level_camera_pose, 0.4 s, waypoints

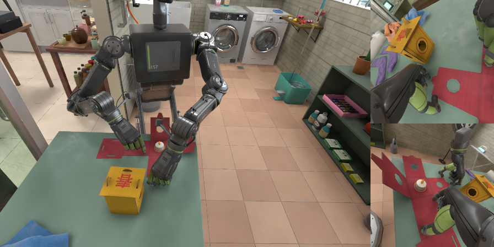R -170 604 566, 11 99 13, 76 0 -65, 52, tips 16 1 125, 15 92 125, 6 43 74, -10 40 67, -22 39 60. L -46 620 424, 9 99 11, 66 -14 74, 29, tips 16 -16 107, 16 -77 107, 6 -44 75, -10 -40 66, -21 -39 60. Base. Camera 619, 4 64 77, 100 -6 0
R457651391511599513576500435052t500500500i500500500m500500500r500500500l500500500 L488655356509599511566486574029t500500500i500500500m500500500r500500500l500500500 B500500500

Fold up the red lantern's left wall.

R457653392512599512576499435037t500505500r500499500 L488655358509599511566486574029i500500501
